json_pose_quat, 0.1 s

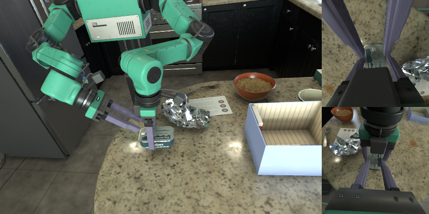R 526 159 117, -7 76 -64, 100 9 0, 33. L 523 198 57, 1 -8 -100, -100 -9 0, 60. Camera 938 343 502, -77 -19 -61, -14 98 -13
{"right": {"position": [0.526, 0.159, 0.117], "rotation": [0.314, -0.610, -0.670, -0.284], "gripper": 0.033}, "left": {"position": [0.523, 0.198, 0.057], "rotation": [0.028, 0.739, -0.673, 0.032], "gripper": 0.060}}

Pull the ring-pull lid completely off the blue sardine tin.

{"right": {"position": [0.526, 0.162, 0.114]}, "left": {"gripper": 0.050}}
